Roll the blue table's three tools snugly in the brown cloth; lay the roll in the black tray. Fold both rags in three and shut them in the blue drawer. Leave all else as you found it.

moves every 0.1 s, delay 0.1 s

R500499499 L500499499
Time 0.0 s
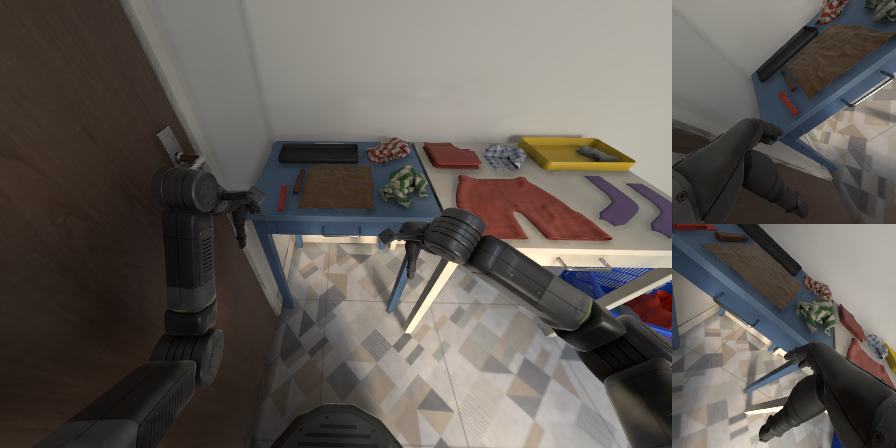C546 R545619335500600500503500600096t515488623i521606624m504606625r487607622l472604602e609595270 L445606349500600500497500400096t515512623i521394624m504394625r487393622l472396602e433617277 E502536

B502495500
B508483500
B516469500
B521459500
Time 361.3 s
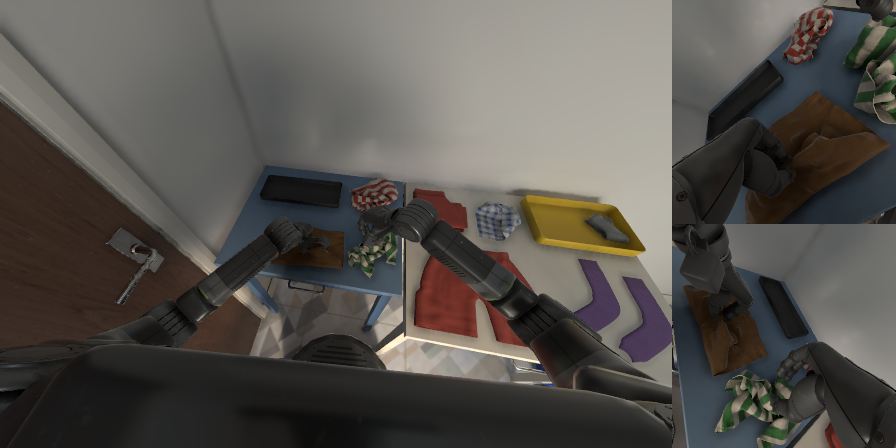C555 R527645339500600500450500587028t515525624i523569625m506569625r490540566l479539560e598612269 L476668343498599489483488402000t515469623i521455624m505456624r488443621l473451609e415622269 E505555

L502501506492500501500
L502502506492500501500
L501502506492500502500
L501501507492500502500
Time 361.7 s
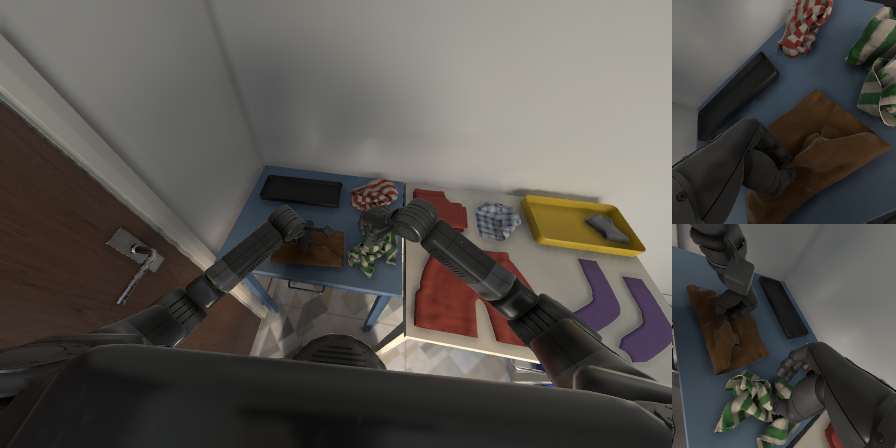C555 R527645339500600500450500587028t515525624i523569625m506569625r490540566l479539560e598612269 L476669345496597478483477404000t515469623i521455624m505456624r488442621l473451609e419621275 E505555

L501501504494500501500
L500500502497500500500
L500499500499500500500
hold
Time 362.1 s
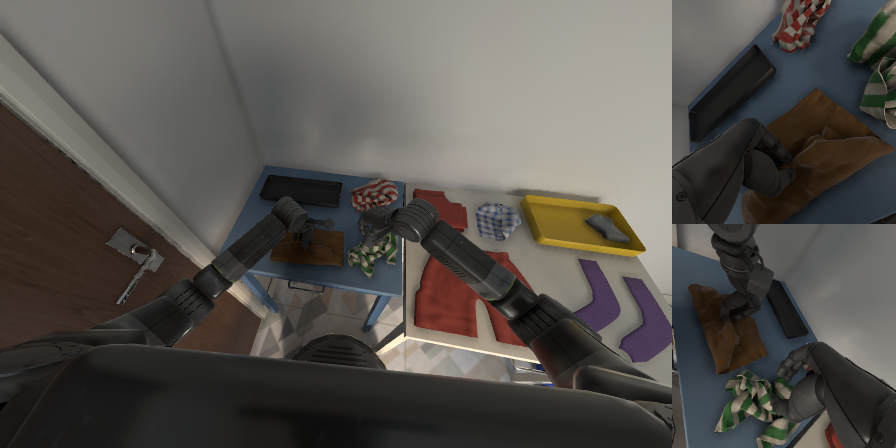C555 R526645339500600500450500587028t515525624i523569625m506569625r490540566l479539560e598612268 L477669346494595471483470406000t515469623i521455624m505456624r488442621l473451609e422620279 E505555

hold
hold
L501501503495500501500t501492498i500504498
L501502506491500502500t501490497i500505498
L502500507t501494498i500499500m499496500r500497500l499496501
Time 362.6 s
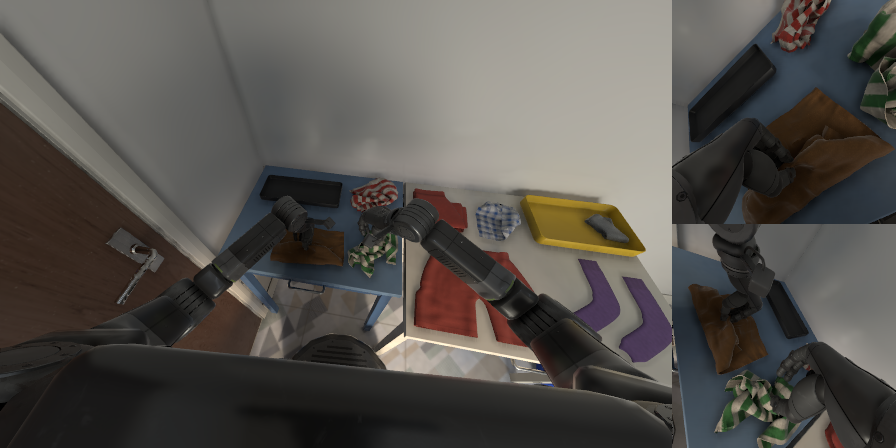C555 R527645339500600500450500587028t515525624i523569625m506569625r490540566l479539560e598612269 L477669347494595469484468407000t515469623i521455624m505455624r488442621l473451609e423620280 E505555

L501499505497500500500t500501500i500486503m499485502r500493501l498487501
L501498503t500506501i500480502m500481501r500491501l499484501
L500497502500500500500m500487500l501485500
L500498502i500490499m500491500r500496500l502493499
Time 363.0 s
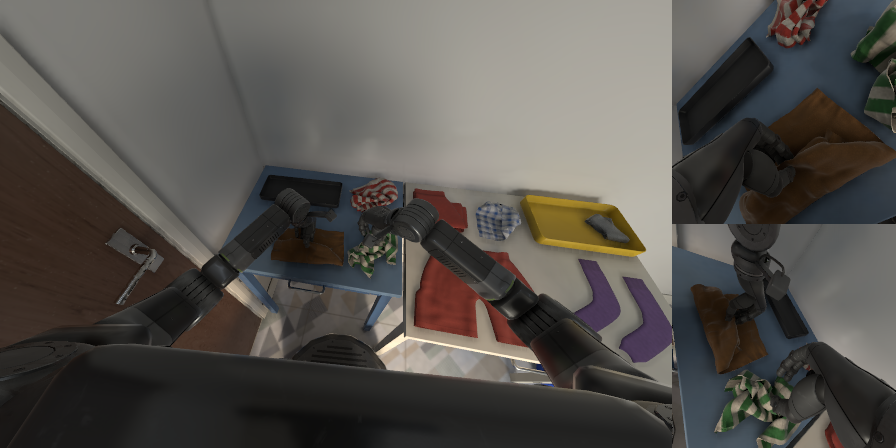C555 R526645339500600500450500587028t515525624i523569625m506569625r490540566l479539560e598612268 L477670349493592462484462409012t515469623i521443626m504442625r488436622l471439610e426618284 E505555

L500498503l501496499
L500499503
L501497503
L501493503503500500500
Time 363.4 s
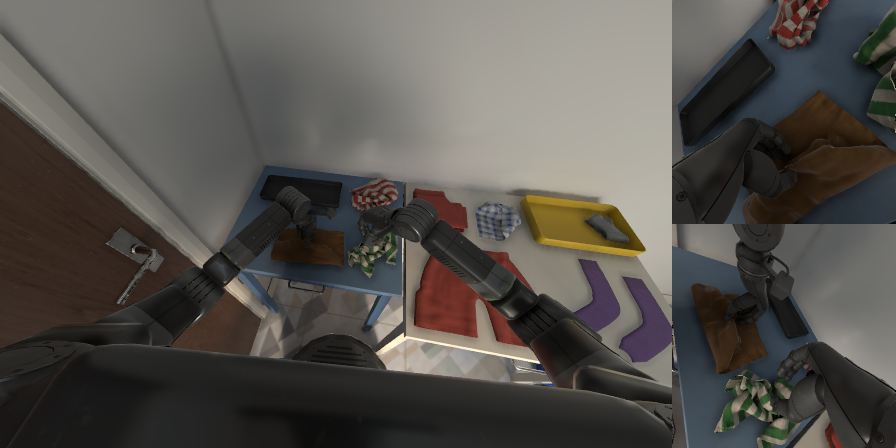C555 R526645339500600500450500587028t515525624i523569625m506569625r490540566l479539560e598612268 L477669350493592462484462409025t515474624i521433625m504433625r488432622l472431609e426618285 E505555

L501488502505500499500
L500485501506500499500
L499485502506501498500
L495487503507507497500
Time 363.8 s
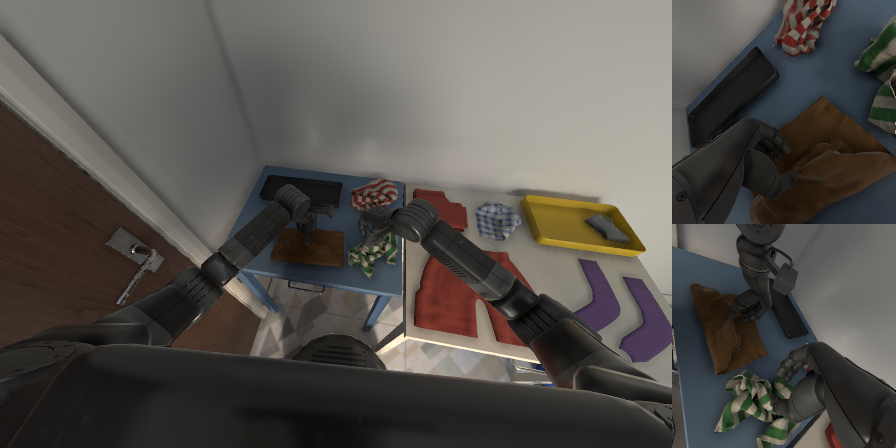C555 R526645339500600500450500587028t515525624i523569625m506569625r490540566l479539560e598612268 L478666351494594467484466407026t515474624i521433625m504433625r488432622l472430609e425618285 E505555

L490489504508513496500
L485490504508517496500e472493495
L485490505508518496500e472491495
L485490505508518496500
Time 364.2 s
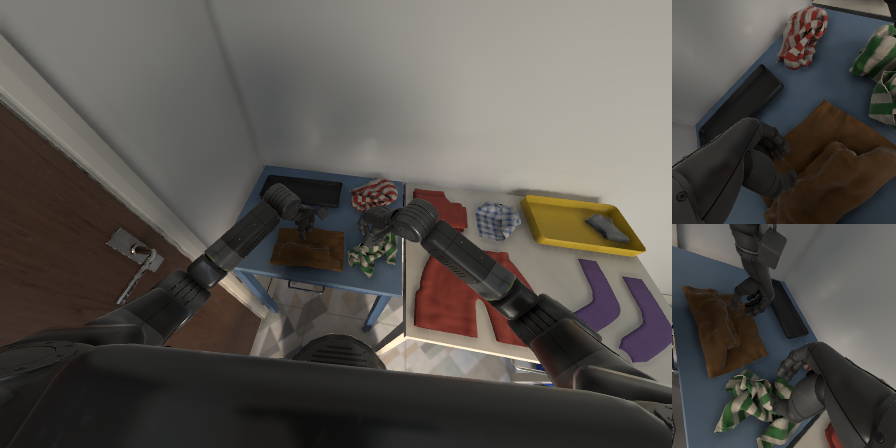C555 R526645339500600500450500587028t515525624i523569625m506569625r490540566l479539560e598612268 L475662354494597477469477408026t515474624i521433625m504433625r488432622l472430609e418616283 E505555

L486489505508518495500
L485490505508518495500
L485490505508518495500
L479491505508517496500
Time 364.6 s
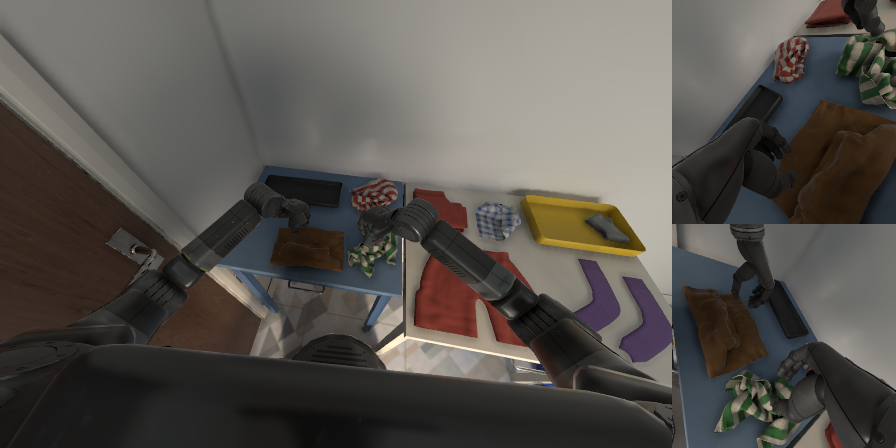C555 R526645339500600500450500587028t515525624i523569625m506569625r490540566l479539560e597612268 L470658356496599489446489417026t515474624i521433625m504433625r488432622l472430609e408613281 E505555

L481492504508517495500
L488494503505511497500
hold
hold
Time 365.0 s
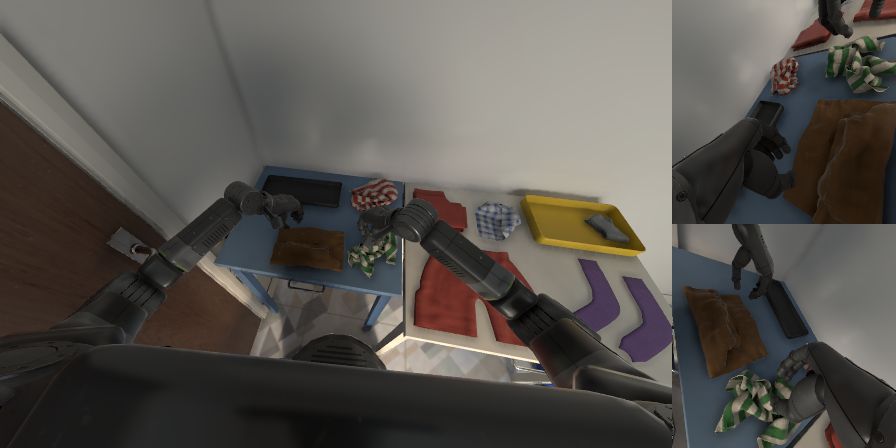C555 R526645339500600500450500587028t515525624i523569625m506569625r490540566l479539560e597612269 L464655359500600500429500429026t515474624i521433625m504433625r488432622l472430609e401609280 E505555

hold
hold
L505501497498493501500
L511502495497487502500
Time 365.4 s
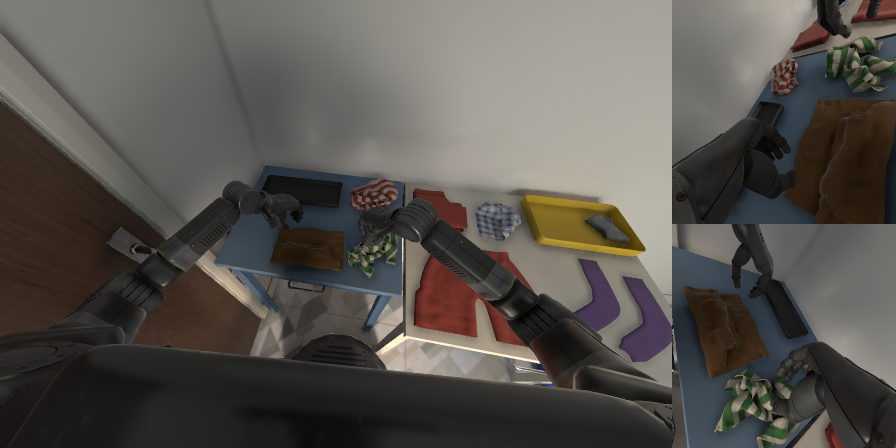C555 R526645339500600500450500587028t515525624i523569625m506569625r490540566l479539560e597612269 L464655359500600500429500429026t515474624i521433625m504433625r488432622l472430609e401609280 E505555

L516503494496483502500
L517503494495482502500
L517503494495482502500
L517502494496482503500
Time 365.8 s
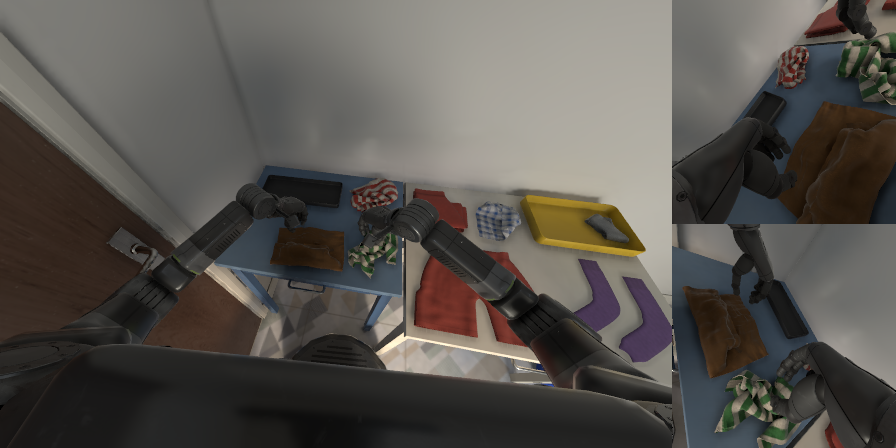C555 R527645339500600500450500587028t515525624i523569625m506569625r490540566l479539560e598612269 L469656357498600494447493416026t515474624i521433625m504433625r488432622l472430609e406612280 E505555

L516502494496482503500
L514502494496483503500
L509501495497489502500
L504500497
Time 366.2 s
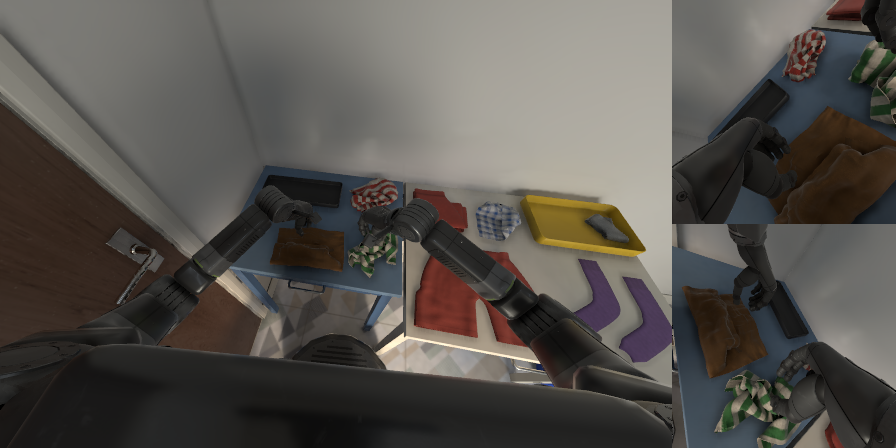C555 R527645339500600500450500587028t515525624i523569625m506569625r490540566l479539560e598612268 L475657354496599487467487406026t515474624i521433625m504433625r488432622l472430609e415616280 E505555

L501499499500499500500
hold
hold
Le505504497
Le516512490
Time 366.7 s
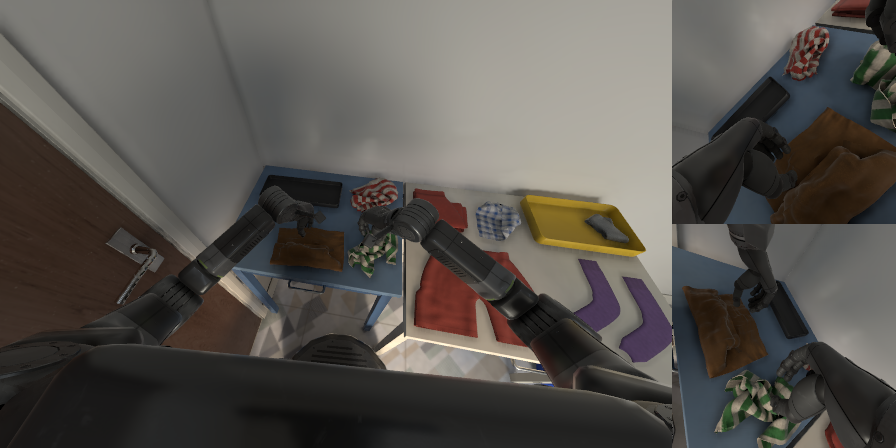C555 R527645339500600500450500587028t515525624i523569625m506569625r490540566l479539560e598612269 L476658354496599487469486406026t515474624i521433625m504433625r488432622l472430609e416617280 E505555

Le527519484
Le533520482
Le536518482
Le537515484
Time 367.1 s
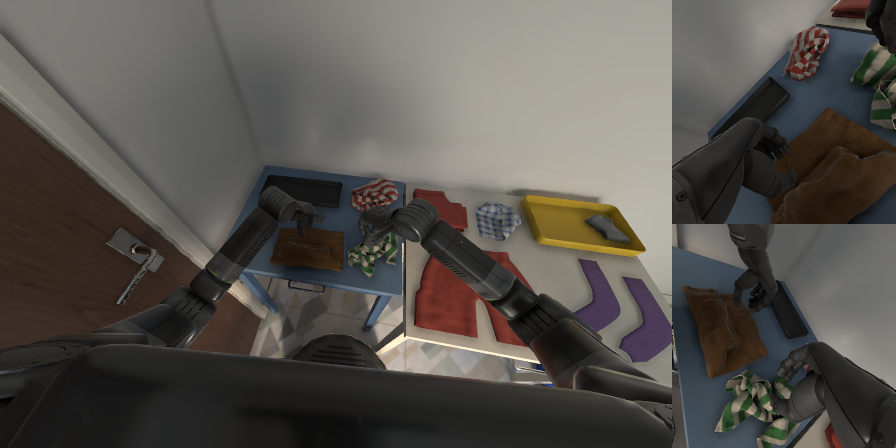C555 R527645339500600500450500587028t515525624i523569625m506569625r490540566l479539560e598612268 L476657354497599487469486406026t515474624i521433625m504433625r488432622l472430609e425623275 E505555

Le539513485
Le538510487
hold
hold
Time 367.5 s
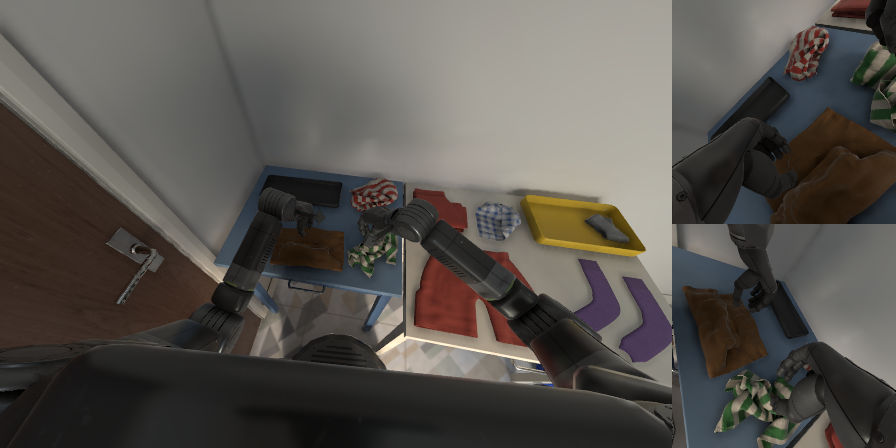C555 R526645339500600500450500587028t515525624i523569625m506569625r490540566l479539560e598612269 L476657354497599487469486406026t515474624i521433625m504433625r488432622l472430609e439628269 E505555

hold
L499506503501496500500t500499500m500501500r500501500l500501500
L500513506502493500500t500498500r500503500l500503500e495500500
L501518507502490500500t501489498i499505499m500503499e490499501
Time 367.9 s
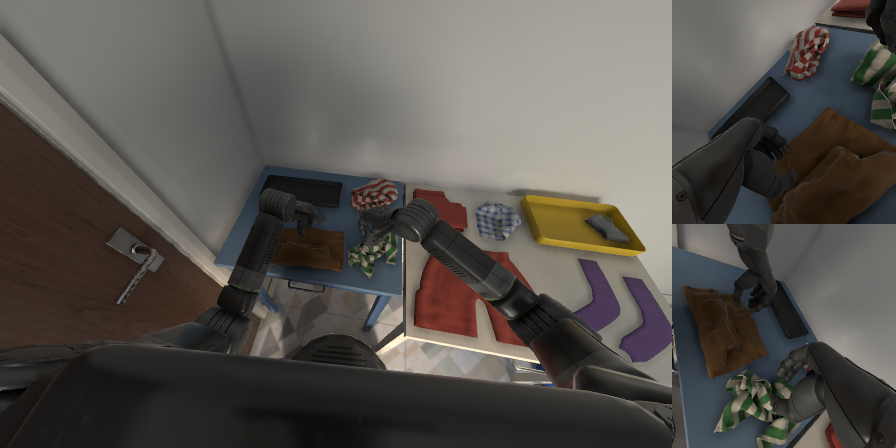C555 R526645339500600500450500587028t515525624i523569625m506569625r490540566l479539560e598612269 L475658354496599487471487405025t515473624i521433625m504433625r488432622l472431609e442629269 E505555

L500517507503490500500t500499500i500501500m500501500e488498502
L500518507503490500500t501492498i500504499m500503499e491498502
L500518507503491499500t500503501i500499501m500500501e492498503
L500515505502494499500t500497500i500501500m500501500e493498503
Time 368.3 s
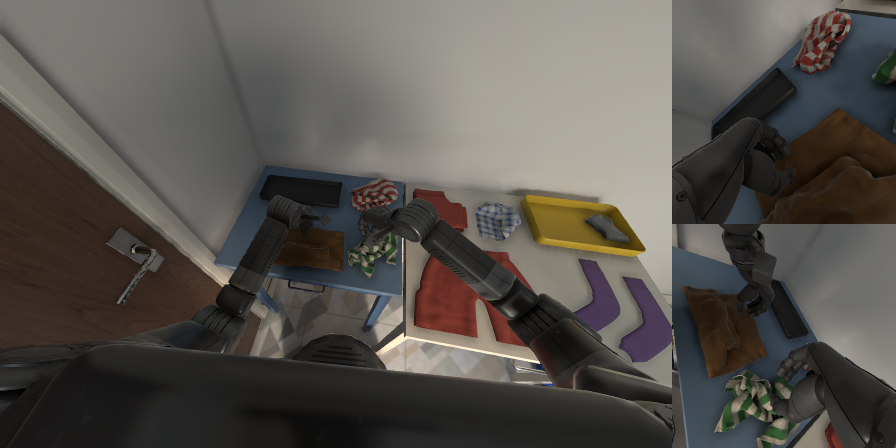C555 R526645339500600500450500587028t515525624i523569625m506569625r490540566l479539560e598612269 L476666357498599490484490402017t515468623i521436625m504436625r488435622l472433609e438628269 E505555

L500512501501497500500t501491497i500505499m500503499e493498502
L500511499t500503501i500500501m501500500e493499502
L500510499i500498501m500499501e493499502
L499506499t499508502m500498501
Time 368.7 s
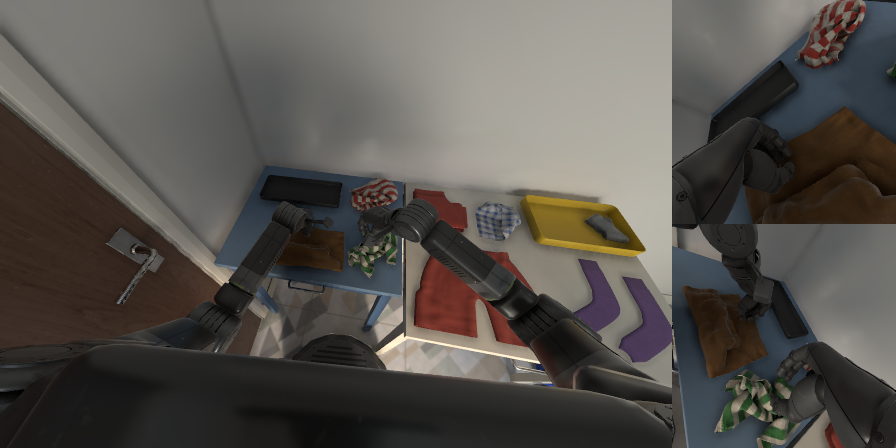C555 R526645339500600500450500587028t515525624i523569625m506569625r490540566l479539560e598612268 L476671359499600491489491401010t516463622i521438625m504438625r488435622l472433609e435627270 E505555

L500501500
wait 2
L500499499
L500500499
L500502499
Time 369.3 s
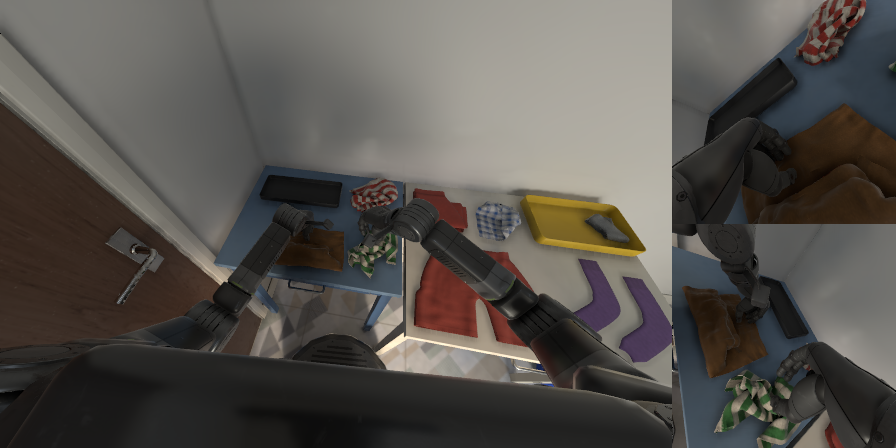C555 R526645339500600500450500587028t515525624i523569625m506569625r490540566l479539560e598612269 L476673359499600491489491401020t515470624i521436626m504436626r488435622l472433609e434627271 E505555

L500504498
L500504498
L500505498
hold
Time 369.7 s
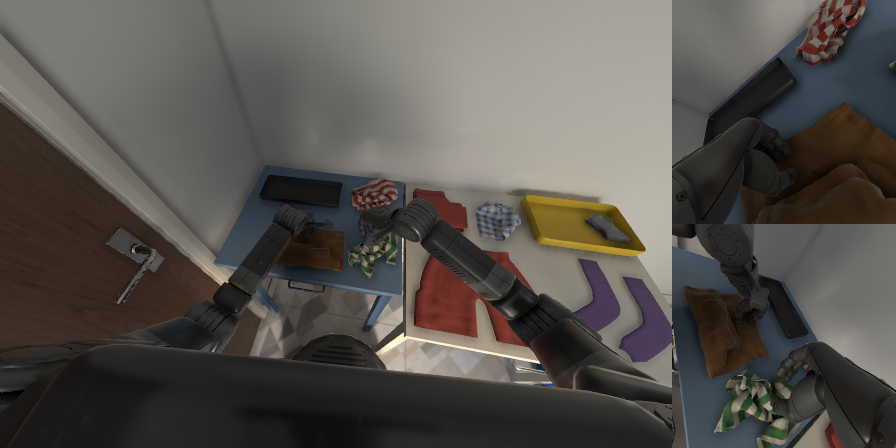C555 R526645339500600500450500587028t515525624i523569625m506569625r490540566l479539560e598612269 L476674359499600492489492401020t515470624i521436625m504436625r488435622l472433609e435627271 E505555

Lm500499500
hold
L499505497
hold
L499504498
L500504500i500498501m500498501
L500505503499501500500
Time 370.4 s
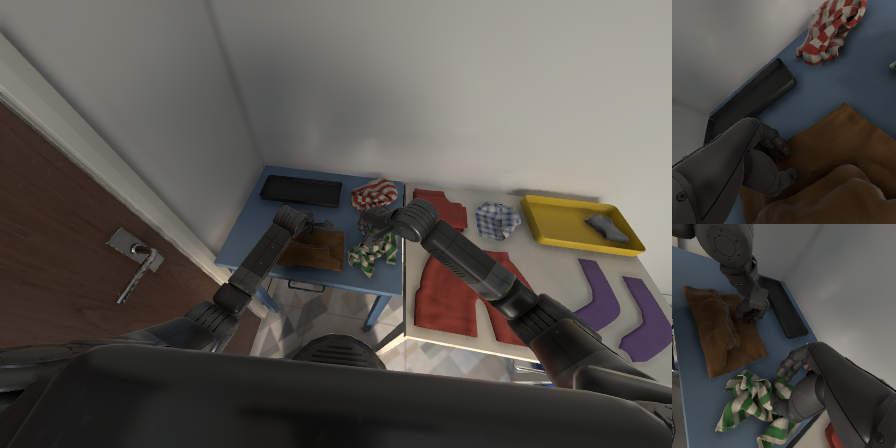C555 R526645339500600500450500587028t515525624i523569625m506569625r490540566l479539560e598612269 L476674360499600493489493401019t515470624i521437625m504436625r488435622l472433609e435627271 E505555

L500505504
L500504504499501500500i501495501
L500504505i501493501
L501504505499501500500i501492502m500496502
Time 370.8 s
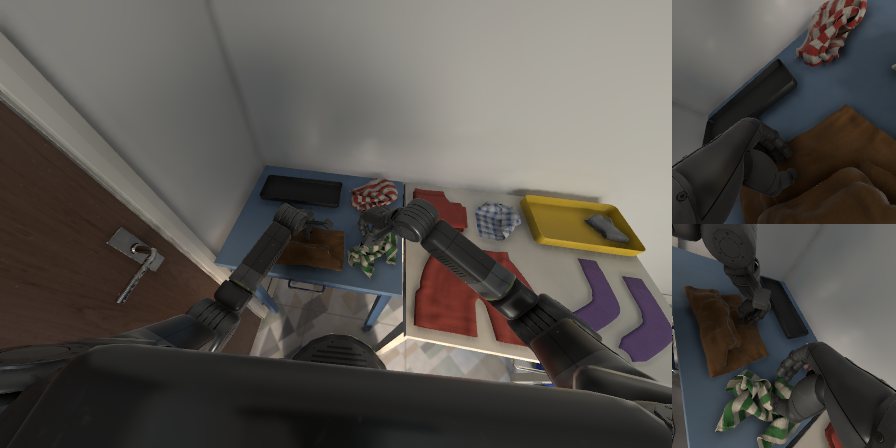C555 R526645339500600500450500587028t515525624i523569625m506569625r490540566l479539560e598612269 L476674361499600493488493401017t515470624i521440624m504438624r488435622l472433609e435627272 E505555

L501504505499502500500i500492502m500495502
L500505505i500492502
L500505505i500492502m500494502
L500505505499501501500i501491502
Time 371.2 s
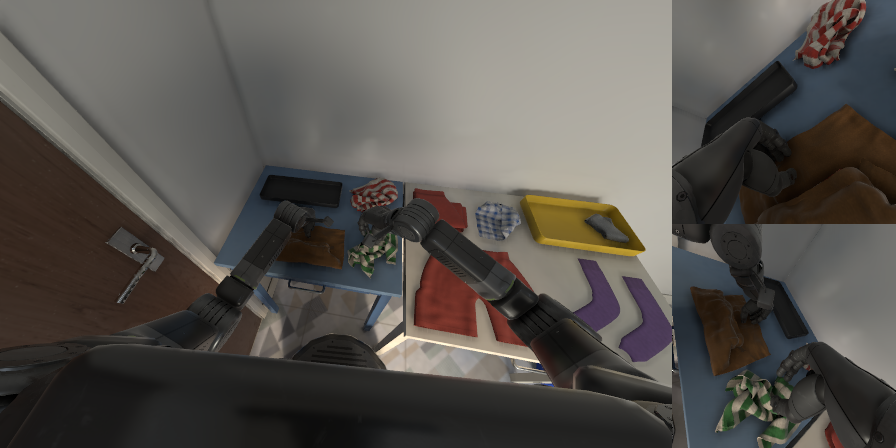C555 R526645339500600500450500587028t515525624i523569625m506569625r490540566l479539560e598612269 L477674364499600492486492401018t515471624i521438624m504438624r488435622l472433609e436626275 E505555

L500505505
L500505505499501500500i501491502m500494502
L499505505499501500500
L499505505i500491502
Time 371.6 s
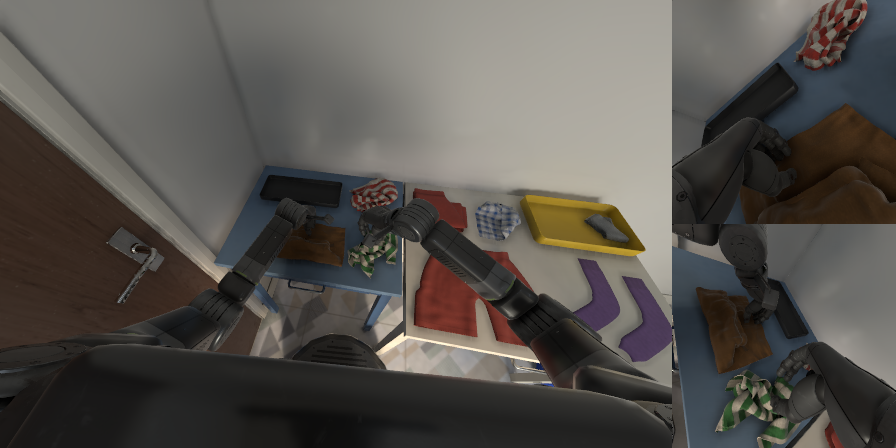C555 R526645339500600500450500587028t515525624i523569625m506569625r490540566l479539560e598612269 L477674366499600492485492401019t515471624i521437625m504436625r488435622l472433609e436625277 E505555

L499505505499501501500m499495502
L500505505i500491502
L500505505499501500500
L500505505499501500500i500492502m500496502
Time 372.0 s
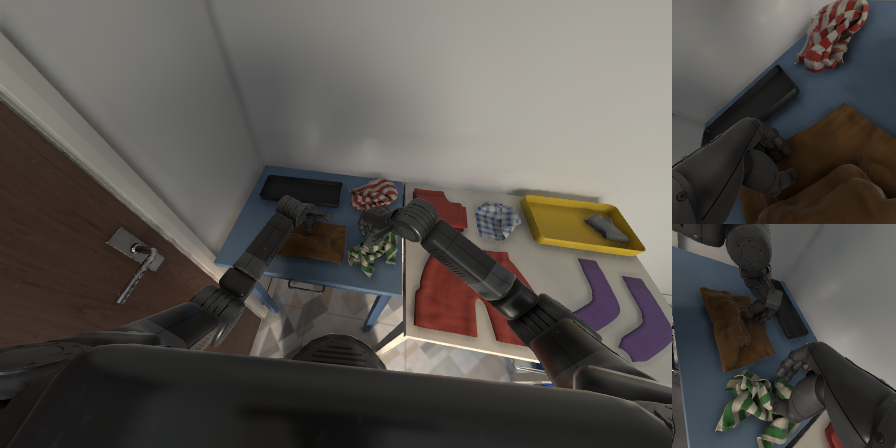C555 R526645339500600500450500587028t515525624i523569625m506569625r490540566l479539560e598612269 L477674368499600492484492402020t515470624i521436625m504435625r488435622l472433609e437624279 E505555

L499505505499502500500
L499505504m500496502
Li501493502
hold
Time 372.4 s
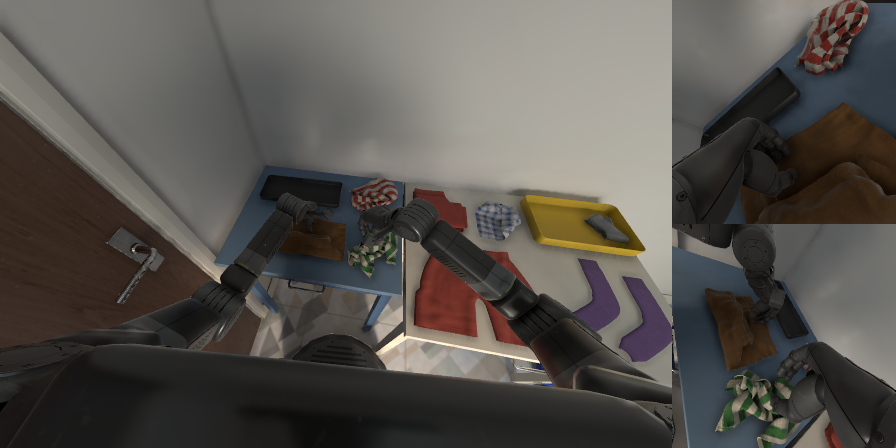C555 R526645339500600500450500587028t515525624i523569625m506569625r490540566l479539560e598612269 L478674370499600493482493402021t515470624i521435626m504435625r488435622l472433609e437623281 E505555

Lm500497502
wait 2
Li500494501
L499505498500500501500m500497501
L499505497501499501500t500502500i500492501m500495501r500498500l500498500
L498505496501499500500
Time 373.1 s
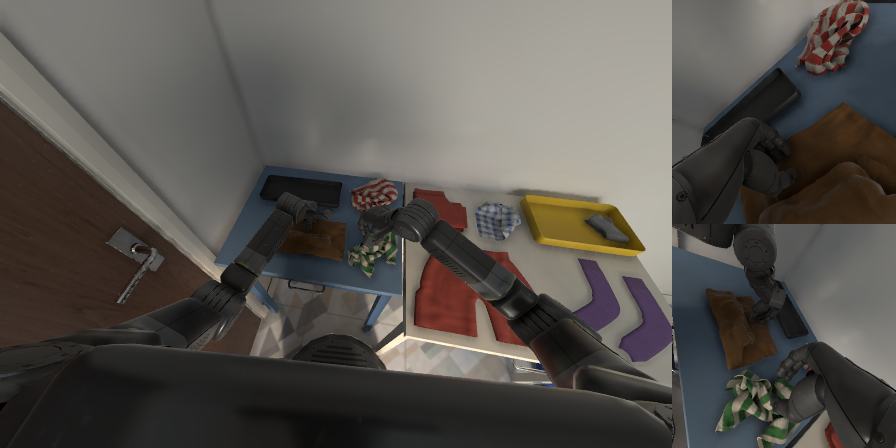C555 R526645339500600500450500587028t515525624i523569625m506569625r490540566l479539560e598612269 L478674371499600493482493402021t515471624i521435626m504435626r488435622l472433609e437623281 E505555

L498504496t500504500i500490500m500493500r500497500l500496500
L498504496
L498504497500499501500t500504500i500490500m500493500r500497500l500496500
L498504497l500498500
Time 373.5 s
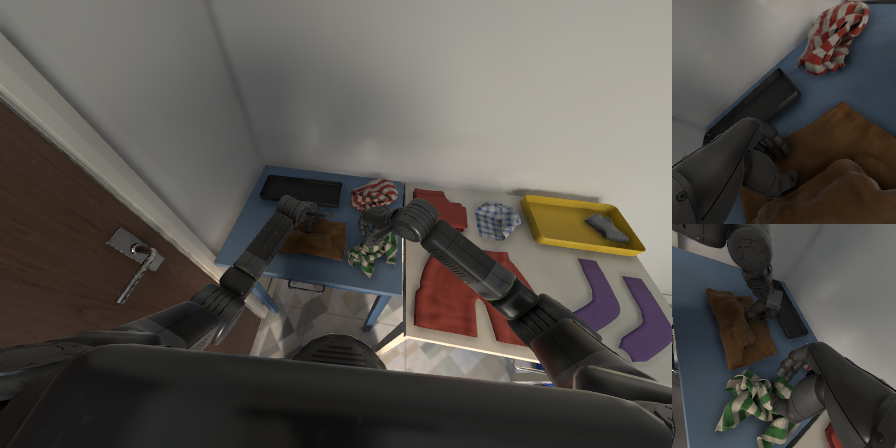C555 R526645339500600500450500587028t515525624i523569625m506569625r490540566l479539560e598612269 L478674370499600495483495402029t515474624i521430625m504430625r488432622l472430609e437624279 E505555

L499504497t500503500i501491500m500494500r500496500l500497500
L499504496
L499504496t500504500i501492500m500494500r500496500l500496500
L498504496499499500500t500503500m500495501
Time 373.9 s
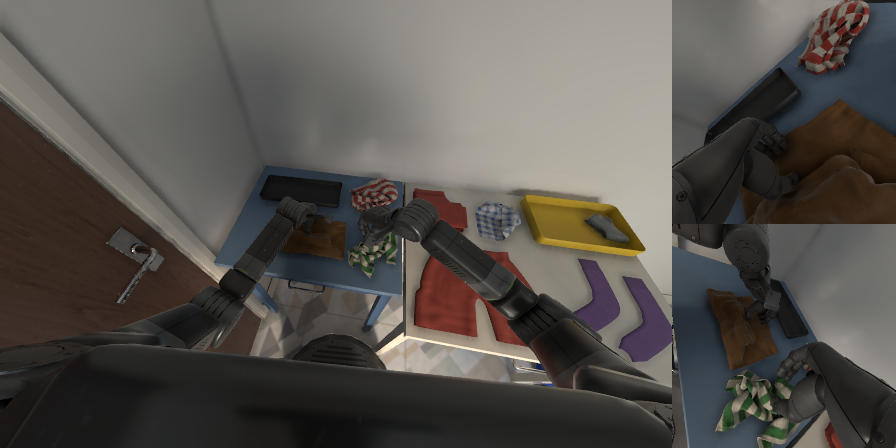C555 R526645339500600500450500587028t515525624i523569625m506569625r490540566l479539560e598612269 L478674369499600496484496401038t515477624i521425625m504425625r488428622l472426609e437625278 E505555

L498505496t500504500i500493501m500494501r500497500l500496500
L499505496500499500500
L499505496t500506500i500493501m499494501r500497500l500497500
L498505496
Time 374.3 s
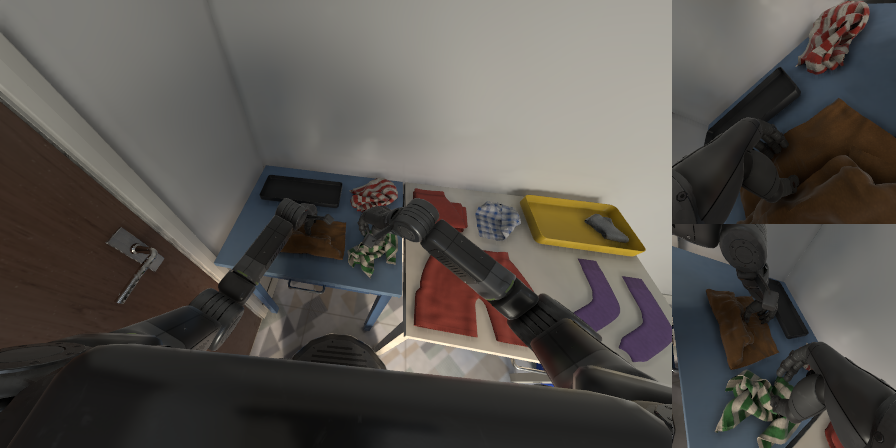C555 R526645339500600500450500587028t515525624i523569625m506569625r490540566l479539560e598612269 L478674368499600497485497401045t515481624i521421625m504421625r488424622l472422609e436625276 E505555

L498504497t500507500i500492500m500494501r500496500l500497500
L498505497t501506500i500493500
L498505496t501507500i500493500m500494501r500496500l500496500
L498505496499499500500
